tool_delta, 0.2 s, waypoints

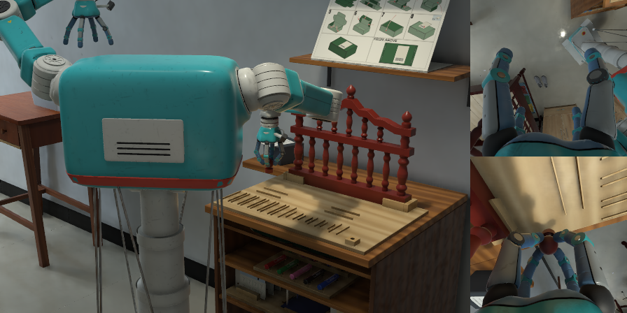R 111 653 2032, 0 100 0, -96 0 28, 25, tips 0 -19 122, 19 0 122, 0 20 123, -20 0 122. L -464 242 2004, 0 100 0, 99 0 -11, 126, tips 0 73 123, 73 0 123, 0 -73 123, -73 0 123. Base. Camera 746, 0 30 95, 100 1 0

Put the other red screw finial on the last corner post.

R500500495500500500485t500509496i488500494m500486494r513500494 L500500500 B500500500
